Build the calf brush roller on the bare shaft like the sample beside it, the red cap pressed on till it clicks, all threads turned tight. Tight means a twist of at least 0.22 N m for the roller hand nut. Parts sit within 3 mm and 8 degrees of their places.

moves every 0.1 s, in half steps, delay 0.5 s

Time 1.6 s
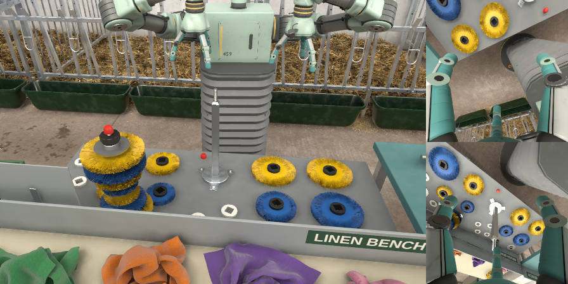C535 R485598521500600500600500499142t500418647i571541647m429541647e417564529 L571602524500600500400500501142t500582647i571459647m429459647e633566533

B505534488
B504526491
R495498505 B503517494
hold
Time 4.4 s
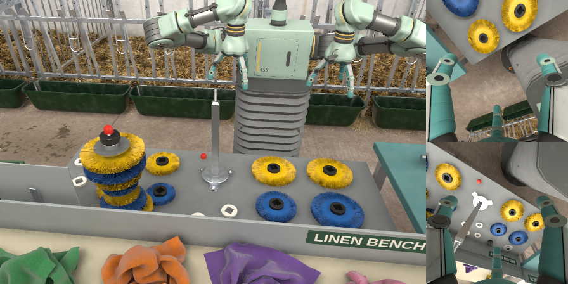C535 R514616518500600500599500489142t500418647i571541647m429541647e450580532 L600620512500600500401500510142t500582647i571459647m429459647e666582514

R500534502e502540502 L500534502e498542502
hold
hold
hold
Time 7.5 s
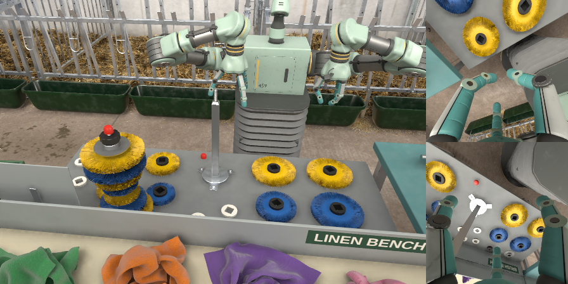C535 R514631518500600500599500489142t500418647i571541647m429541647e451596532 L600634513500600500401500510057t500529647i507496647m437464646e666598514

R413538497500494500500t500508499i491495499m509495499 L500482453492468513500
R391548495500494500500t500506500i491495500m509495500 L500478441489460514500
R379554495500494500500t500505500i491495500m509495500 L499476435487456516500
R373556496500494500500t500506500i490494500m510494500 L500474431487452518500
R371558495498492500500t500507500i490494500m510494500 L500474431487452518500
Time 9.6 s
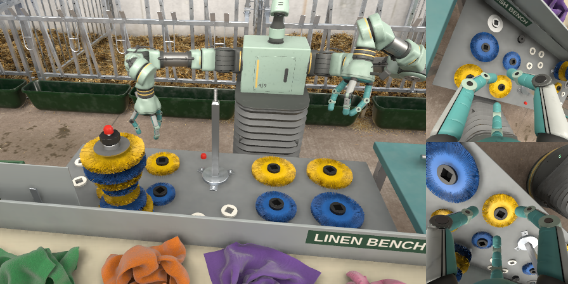C535 R434668513500600500600500505073t500455647i538522647m462522647e418621580 L599620467482590460445457428057t500529647i507496647m437464646e667602514

R407540496500494502500 L501476429485452518500
R431530498 L500474431487452518500e464484485
R457516500 L500476431485452518500e465474490
L500474431486452520500e465464494
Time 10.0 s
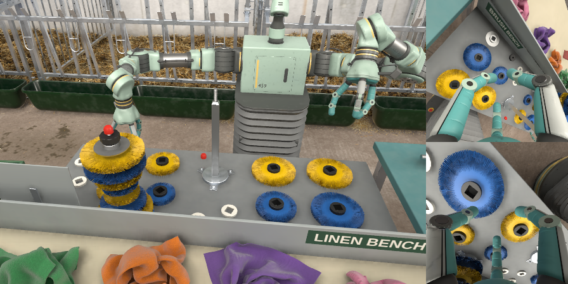C535 R414678512501600500600499509074t500455647i539522647m461522647e418623582 L599616456485585449470447421057t500529647i507496647m437464646e663602511

L500474431485452518500e459466493
L500474431486452520500e451468489
L498478431485452518500e445470488
L498484431487454518500e445470490
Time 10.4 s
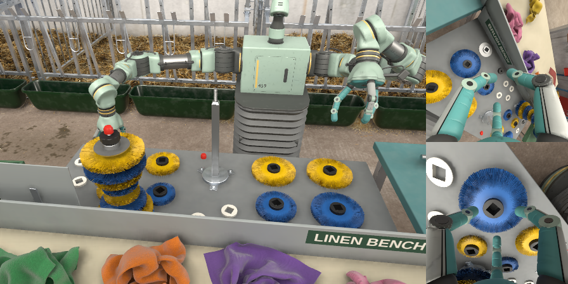C535 R399684511500600500599500512074t500455647i539522647m461522647e418625579 L599612444491580440496440420057t500529647i507496647m437464646e658602508

L498514433487456516500e451482489
L500548441487460516500e463510481
L501592458490470510500e485536481
L502622476493482507500e505554481
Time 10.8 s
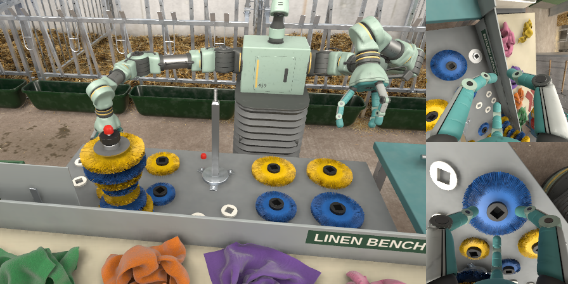C535 R397685511500600500599500513074t500455647i539522647m461522647e418625579 L598609433500575434523435427057t500529647i507496647m437464646e652596507

L504642491e519568483
L504648501e523574484
L504650503e521570487
L501650504e513570486
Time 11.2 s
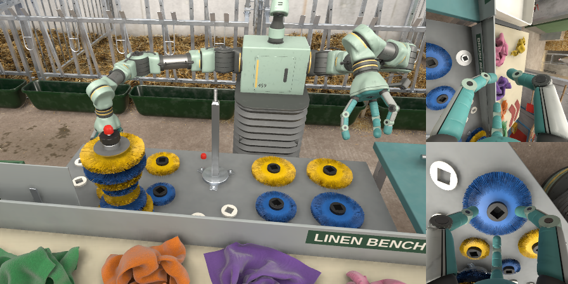C535 R397685511500600500599500512074t500455647i539522647m461522647e418625579 L598611422510571430544434440057t500529647i507496647m437464646e645592506

L501650504
L501650504e502572486
L504652503e498570487
L502650502
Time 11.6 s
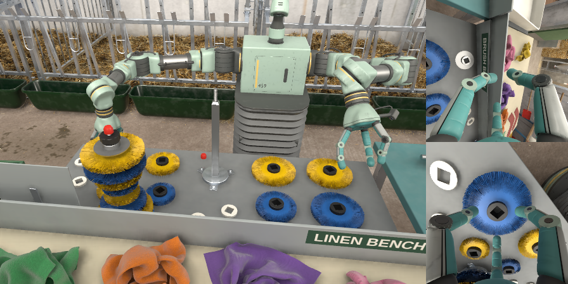C535 R398685511500600500599500512074t500455647i539522647m461522647e418625579 L598633419513569429549433444057t500529647i507496647m437464646e647601503

L502644502
L501636504e489566492
Re503494494 L502612502e486554489
L502584502e489538496
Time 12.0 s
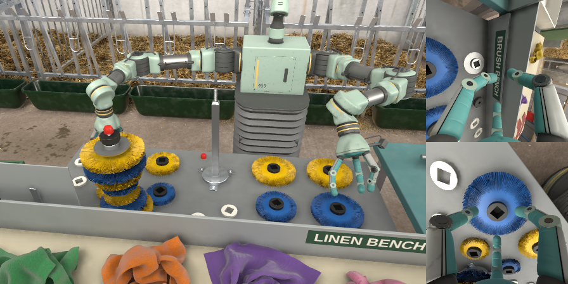C535 R397685511500600500599500512074t500455647i539522647m461522647e418625579 L598657420513569429549433444057t500529647i507496647m437464646e650612501

L502548502e491526496
hold
hold
hold
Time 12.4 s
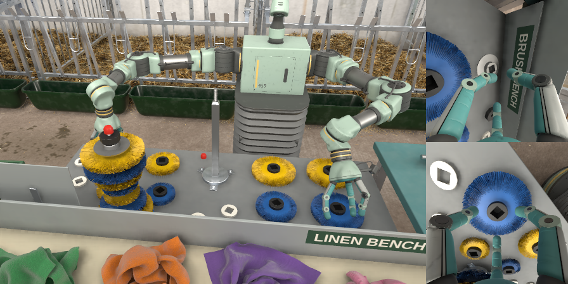C535 R397685511500600500599500512074t500455647i539522647m461522647e418625579 L598680420512569429549433444057t500529647i507496647m437464646e649623500

hold
hold
hold
hold
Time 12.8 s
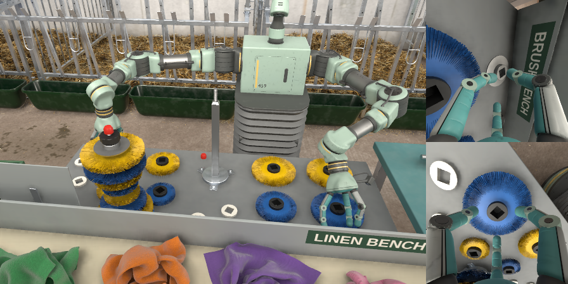C535 R398685511500600500599500512074t500455647i539522647m461522647e418625579 L598688420512569429549433444057t500529647i507496647m437464646e648628499

hold
R504494503 L504496501
hold
hold
R504494503
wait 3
L506502489500504502500
L511508473500506502500
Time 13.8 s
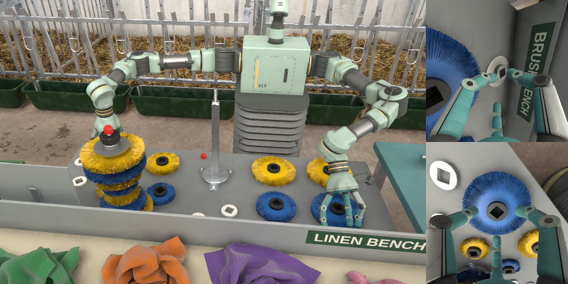C535 R398685511500600500599500512074t500455647i539522647m461522647e418625579 L599688420512569429549433443057t500529647i507496647m437464646e648628499

L519514453499510504500
L523520439499512504500
L523524437499512504500
L520528445499510504500
L514526458
L507524471
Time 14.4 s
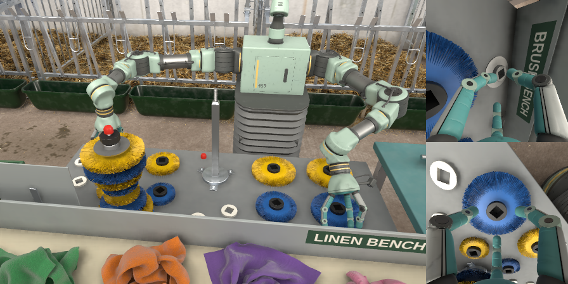C535 R398685511500600500599500512074t500455647i539522647m461522647e418625579 L599689417511569429548434443057t500529647i507496647m437464646e648629499

L503516484
hold
hold
hold
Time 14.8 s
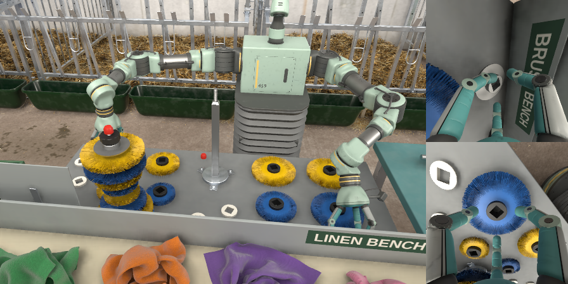C535 R398685511500600500599500512074t500455647i539522647m461522647e418625579 L602693408505570428546435440057t500529647i507496647m437464646e647634499

hold
Lm508504502
hold
Lm507504502
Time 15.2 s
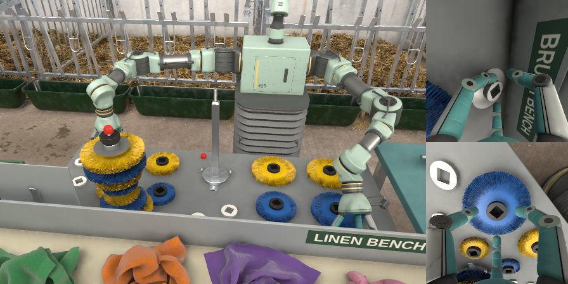C535 R398685511500600500599500512074t500455647i539522647m461522647e418625579 L603696405504570428546435439057t500529647i507496647m437464646e645637499

Lm507505501
Lm507505501
Lm507504501
Lm508504501
Lm508504501
Lm508504500
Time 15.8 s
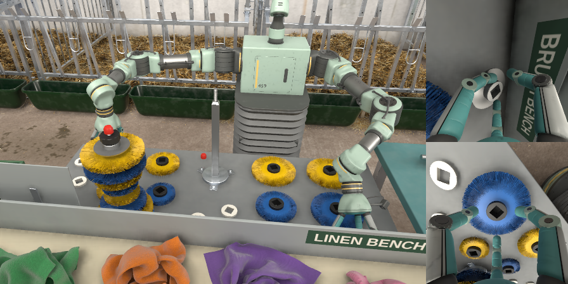C535 R398685511500600500599500512074t500455647i539522647m461522647e418625579 L603696405504569428546435440052t500529647i507496647m444467648e645637499

Lm508504500
Li498499499m508504500
Li496499498
Li494498498m507504500
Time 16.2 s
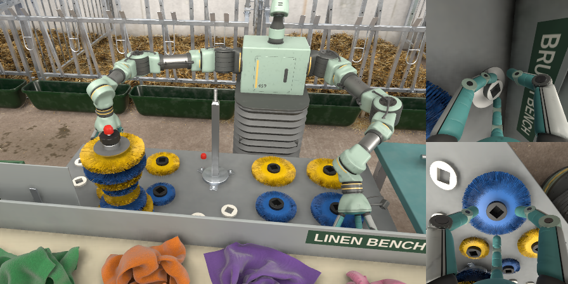C535 R398685511500600500599500512074t500455647i539522647m461522647e418625579 L603696405504569428546435440047t500529647i507496647m451472649e645637499

Li493497498
L502498502500500498500i492498497
L502502502501500496500
L500504502
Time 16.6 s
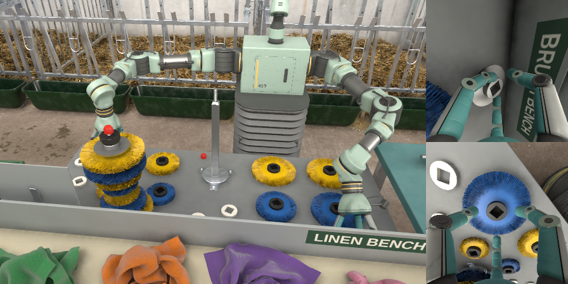C535 R398685511500600500599500512074t500455647i539522647m461522647e418625579 L603696405504569428546435440044t500529647i509497647m456474650e645637499

L500504502501500496500
L502494502
L502476502
L497448506500504498500
